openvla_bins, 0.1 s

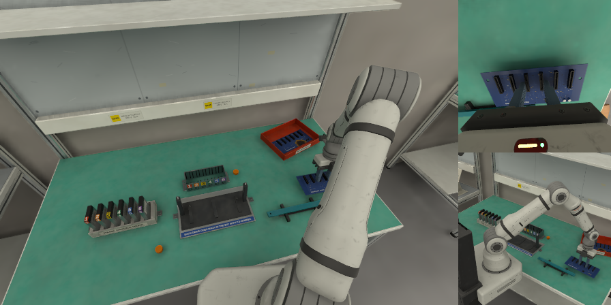R 397 105 899, 3 77 64, 98 -15 14, 35. Base. Camera 775, 0 -68 -73

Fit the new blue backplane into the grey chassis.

128 128 128 128 128 128 58 118 128 128
